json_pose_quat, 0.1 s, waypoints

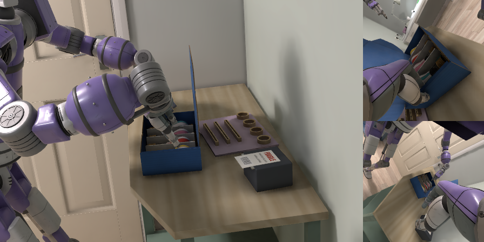R 508 -301 271, 38 17 -91, -41 91 0, 18, tips 15 24 125, 15 70 126, 6 43 74, -10 40 66. L 449 332 70, 42 7 -91, -16 99 0, 1, tips 14 -36 125, 16 -59 126, 6 -45 63, -10 -43 56. Base. Camera 632 -1491 815, -7 92 -39, 100 4 -9
{"right": {"position": [0.508, -0.301, 0.271], "rotation": [0.210, -0.204, 0.955, 0.046], "gripper": 0.018, "thumb": [0.015, 0.024, 0.125], "index": [0.015, 0.070, 0.126], "middle": [0.006, 0.043, 0.074], "ring": [-0.010, 0.040, 0.066]}, "left": {"position": [0.449, 0.332, 0.070], "rotation": [0.215, -0.079, 0.973, 0.016], "gripper": 0.001, "thumb": [0.014, -0.036, 0.125], "index": [0.016, -0.059, 0.126], "middle": [0.006, -0.045, 0.063], "ring": [-0.010, -0.043, 0.056]}, "base": [0.000, 0.000, 0.000]}

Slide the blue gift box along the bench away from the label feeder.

{"right": {"position": [0.508, -0.300, 0.271], "gripper": 0.017}, "left": {"position": [0.450, 0.332, 0.070], "rotation": [0.215, -0.080, 0.973, 0.017], "gripper": 0.004, "thumb": [0.015, -0.033, 0.125], "index": [0.016, -0.060, 0.126]}}
